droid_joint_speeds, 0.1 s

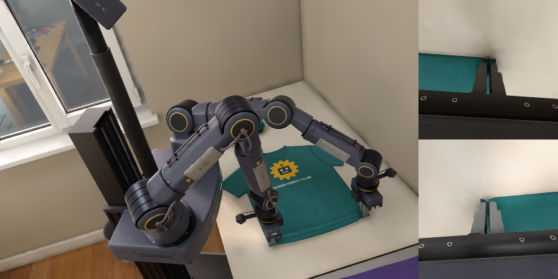R joints -34 66 -17 116 -18 7 21, 351 -56 20, 0 0 -100, -39 92 0, 4. L joints -7 88 1 35 -24 62 42, 659 77 19, 0 -1 -100, 39 -92 1, 4. Torso joints 595. Base. Camera 496 -775 1048, -28 75 -60, 96 20 -20

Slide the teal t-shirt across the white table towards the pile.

[-0.03, -0.27, 0.01, 0.11, -0.01, 0.16, -0.03, 0.97, 0.02, -0.20, 0.22, 0.17, -0.24, 0.08, 0.11, 0.99, -0.002, 0.000, 0.000, 0.00]
